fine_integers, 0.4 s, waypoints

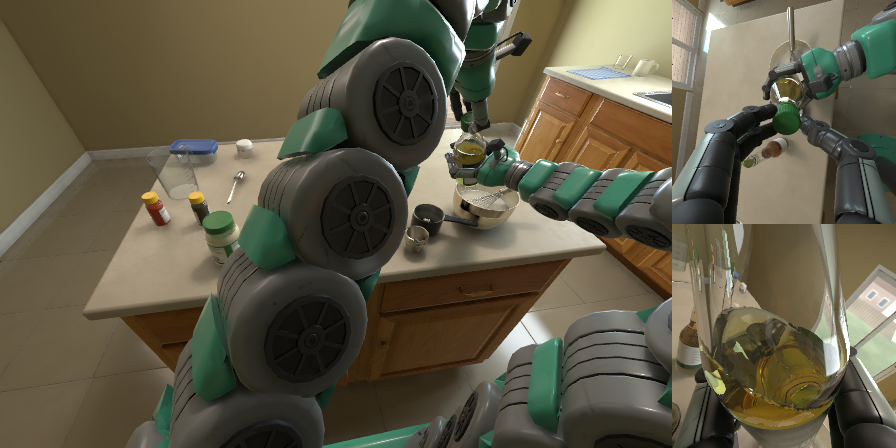R 597 -403 256, 92 37 -11, 36 -74 57, 5, tips 0 -17 141, 12 5 142, -12 7 142. L 513 -353 373, 37 -44 -82, -92 -5 -39, 21, tips 0 24 144, 12 -15 146, -12 -13 146. Camera 32 -15 584, 73 -13 -67, -17 -98 0
59727,-40346,25590,19676,10502,19899,548,0,-1674,14131,1152,484,14203,-1151,684,14229,51271,-35284,37320,20442,-21376,9318,2090,0,2385,14442,1152,-1491,14631,-1152,-1340,14621

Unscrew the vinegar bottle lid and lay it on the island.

59708,-40371,25680,19721,10556,19844,0,0,493,13081,1152,-302,13921,-1151,-806,13585,51033,-35054,37261,25349,-11026,7813,622,0,-650,12985,1151,973,13447,-1151,981,13499
